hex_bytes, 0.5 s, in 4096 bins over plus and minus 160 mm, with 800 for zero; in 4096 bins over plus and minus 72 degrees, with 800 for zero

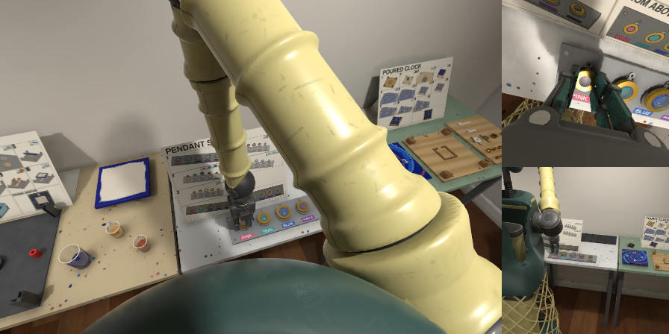R -29 769 375, 1 100 -1, 96 -1 29, 29. Base. Head -16 51. Camera 1638, 0 78 63, 100 0 0

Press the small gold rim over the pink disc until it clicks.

7BCA933677FD7FE8010A6800800800800800
